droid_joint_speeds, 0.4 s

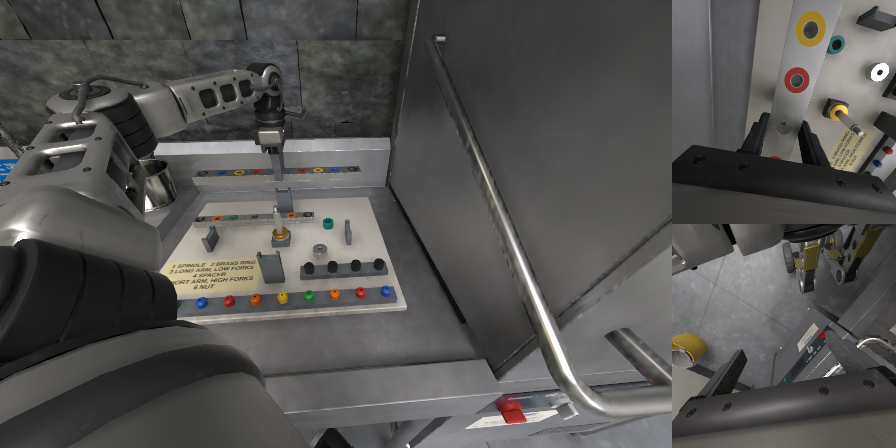R joints 155 76 -102 131 -41 116 -114, 210 -280 297, 0 0 -100, 0 100 0, 110. L joints 120 71 -116 70 -82 95 -49, 439 534 155, 0 1 -100, -71 -70 0, 40. Torso joints 303. Base. Head 40 38. Camera 106 56 417, 60 51 -62, 64 -77 0

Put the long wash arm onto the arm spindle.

[0.00, -0.01, 0.00, -0.01, 0.01, 0.00, 0.00, 0.00, 0.40, 0.52, 0.03, 1.17, -0.06, 0.32, 0.72, 0.73, -0.004, 0.000, 0.000, 0.000, 0.00, 0.00]
